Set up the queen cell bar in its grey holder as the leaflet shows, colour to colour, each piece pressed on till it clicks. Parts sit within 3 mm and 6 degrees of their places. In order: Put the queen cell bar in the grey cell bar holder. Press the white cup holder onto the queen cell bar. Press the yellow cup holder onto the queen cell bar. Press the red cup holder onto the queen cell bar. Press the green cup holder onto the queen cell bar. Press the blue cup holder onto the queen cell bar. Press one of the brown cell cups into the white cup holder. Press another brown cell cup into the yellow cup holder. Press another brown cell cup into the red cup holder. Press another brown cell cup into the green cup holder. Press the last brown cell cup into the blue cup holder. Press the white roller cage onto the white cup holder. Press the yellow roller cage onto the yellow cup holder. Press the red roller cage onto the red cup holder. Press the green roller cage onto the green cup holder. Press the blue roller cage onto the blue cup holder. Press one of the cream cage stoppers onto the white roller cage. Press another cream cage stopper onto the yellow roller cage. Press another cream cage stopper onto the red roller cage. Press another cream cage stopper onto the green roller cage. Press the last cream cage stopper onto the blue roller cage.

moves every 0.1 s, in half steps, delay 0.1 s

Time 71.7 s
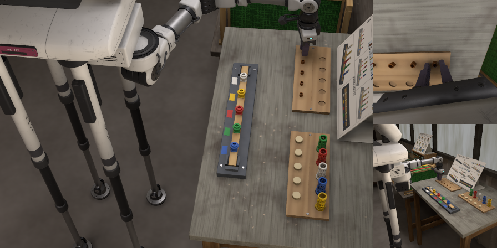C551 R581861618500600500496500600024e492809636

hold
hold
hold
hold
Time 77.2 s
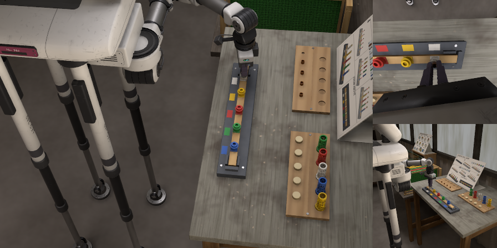C551 R524850586500600500496500600011e461804649

hold
hold
hold
hold
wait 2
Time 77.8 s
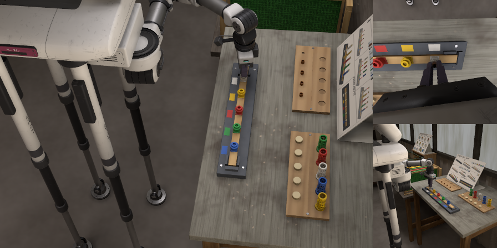C551 R524851586500600500496500600011e461804649

hold
hold
hold
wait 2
R500488500
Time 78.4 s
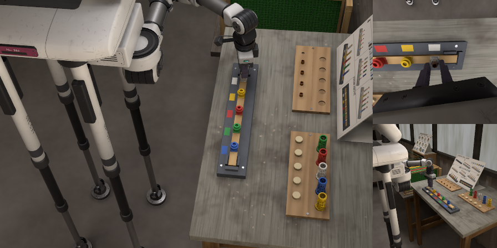C551 R524851586500600500496500600024e461804649

R504474502
R523470510
R548476519
R571484526
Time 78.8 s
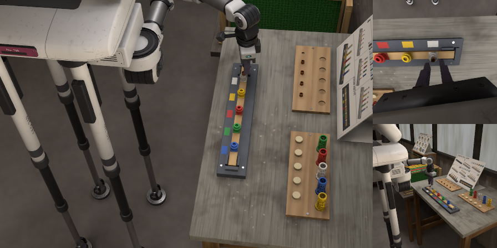C551 R527846587500600500496500600024e462802649

R586490532500502500500
R594494536500504500500
R598498538500506500500
R598500538502508499500
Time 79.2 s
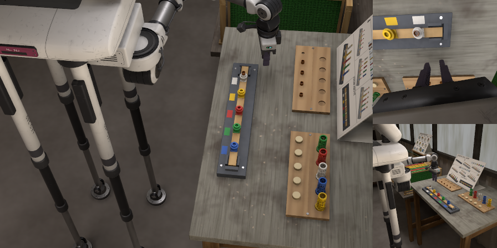C551 R546844593500600500497500600024e472801646

R598504538502508499500
R597512536502510499500
R594520536502510499500
R583534531502508499500
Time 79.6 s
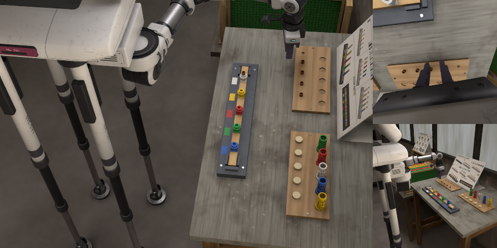C551 R566846601499600500504500600024e484801640

R568544525500506497500
R542544515500506497500
R519536508
R505520503
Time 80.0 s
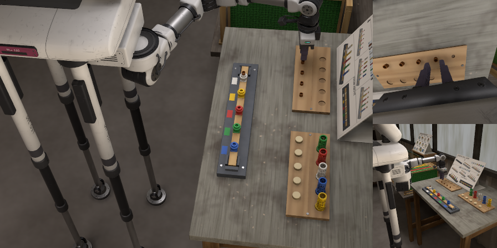C551 R578854605500600500509500600024e493805635

R503510500
hold
hold
hold
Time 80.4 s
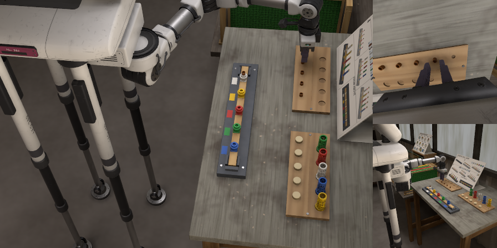C551 R579856605500600500509500600024e494806635

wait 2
R498510501
R498520501
R498524501
R500520500
R500514500
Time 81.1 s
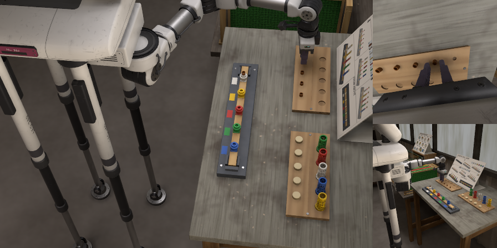C551 R578859605500600500509500600024e493808635

R500510500
hold
hold
R500500500500502500476
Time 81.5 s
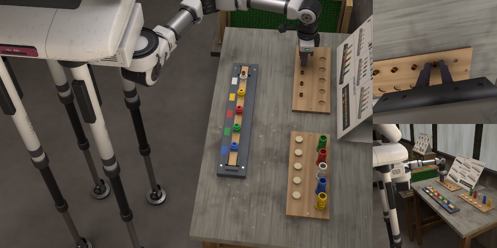C551 R578861606500600500509500600024e493809635

hold
hold
hold
hold
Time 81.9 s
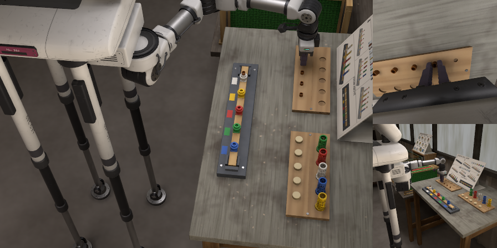C551 R578861606500600500509500600012e493809635

hold
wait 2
R499482498
R496462498
R483438488
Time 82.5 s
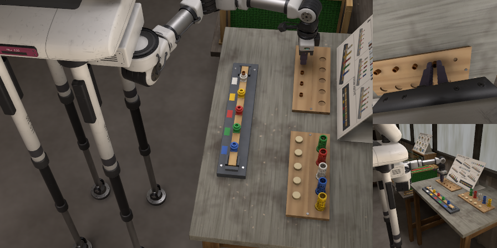C551 R578858605500600500509500600012e493807635

R466426476
R442432459
R424450445
R412470437
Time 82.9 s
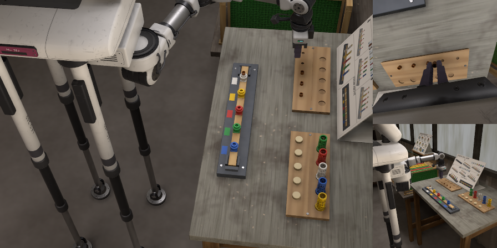C551 R567844597501600501509499600012e487800638

R410484433
R409494432
R406498432
R406500432
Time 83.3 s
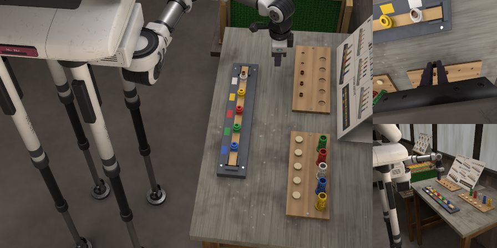C551 R550842585501600501509499600012e482799641

R407502433
R411506435
R418510440
R439512454
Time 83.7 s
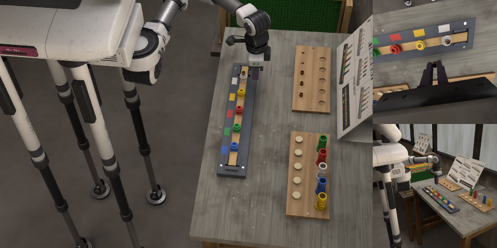C551 R531843572501600501509499600012e477798643

R462512471
R483510485
R492506493498498501500
hold
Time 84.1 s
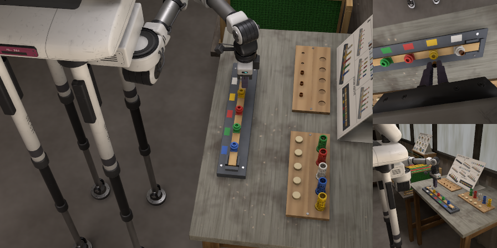C551 R524845567500600501509499600012e477798643

hold
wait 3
R493504501
R488508501
R488512501
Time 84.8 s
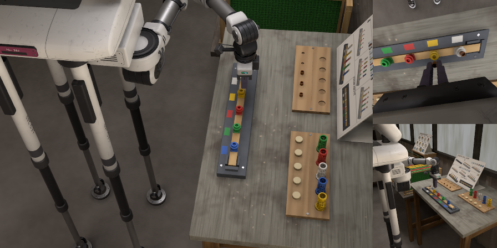C551 R523845567500600500509500600012e476798643

R493512501
R496514501
R498514501
R500514500
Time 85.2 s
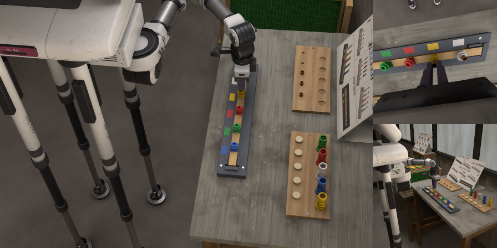C551 R521848567500600500509500600012e475800644

R500512500
R500512500
R500514500
R500514500
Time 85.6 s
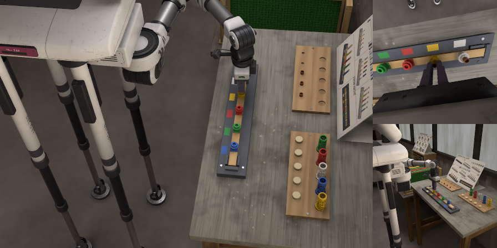C551 R521851567500600500509500600012e475801644

R500518500
R500520500
hold
R500516500
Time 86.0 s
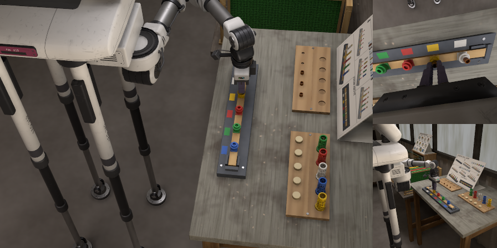C551 R521851567501600500508500600012e475801644

hold
R500514500
R500508500
R500500500
R500496500
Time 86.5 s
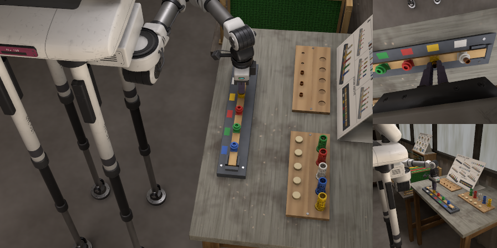C551 R521851567500600500508500600012e475801644

R500494500
R500494500
hold
hold
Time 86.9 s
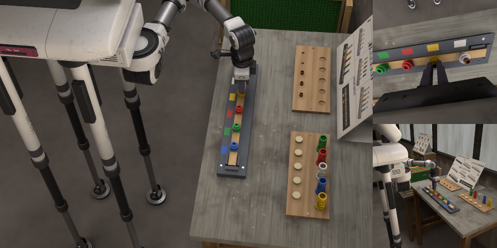C551 R521851567500600500509500600012e475801644

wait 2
R500502500
R500506500500502500513
R500506500
R500504500500500500500
hold
